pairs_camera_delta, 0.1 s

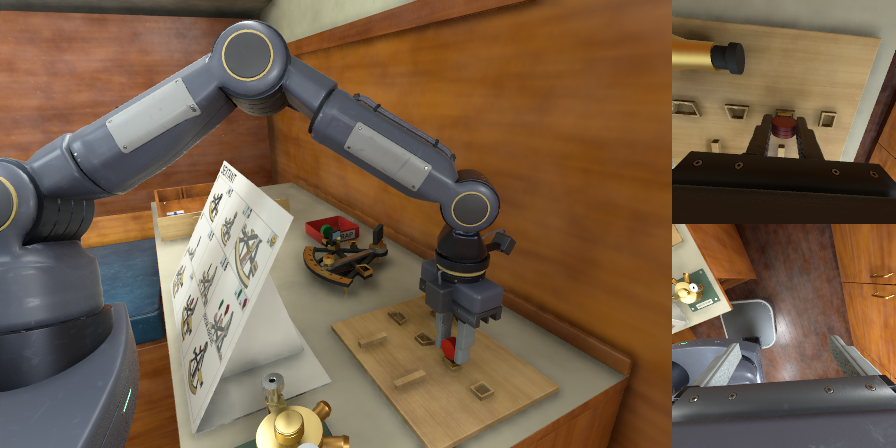R -58 26 -34, 3 94 35, 19 33 -92, 110. L 171 179 548, 2 94 35, 44 30 -85, 29. Base. Camera 406, -3 -94 -34

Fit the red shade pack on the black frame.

R: position x=+0 y=+0 z=+0 rotation rx=-0.1 ry=+0.0 rz=+0.0 | L: position x=-2 y=-22 z=-1 rotation rx=-0.1 ry=+0.6 rz=-0.1 grip=-29 | base forward=+0 left=+0 turn_left=+0.0
